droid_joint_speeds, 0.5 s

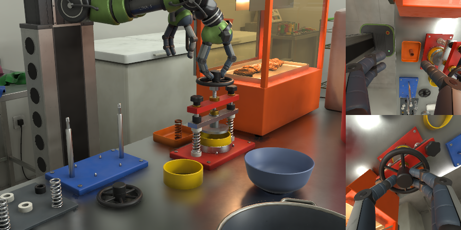R joints -26 20 82 22 -69 144, 571 59 247, 0 -1 -100, -51 -86 1, 21, tips 0 -19 143, 12 19 145, -12 19 146. L joints -20 -21 133 -11 -73 -164, 368 137 280, 0 0 -100, 100 -6 0, 69, tips 0 44 146, 12 -42 147, -12 -42 147. Torso joints 836. Base. Camera 1282 -932 488, -63 72 -29, 75 66 0

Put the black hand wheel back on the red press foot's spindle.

[0.00, -0.01, 0.04, -0.01, -0.02, 0.01, 0.94, 0.000, -0.047, 0.031, 0.000, 0.041, 0.020, 0.000, 0.044, 0.023, -0.01, -0.01, 0.01, -0.01, 0.01, 0.01, 0.44, 0.000, 0.000, 0.000, 0.000, 0.000, 0.000, 0.000, 0.000, 0.000, 0.002, 0.000, 0.000, 0.000]
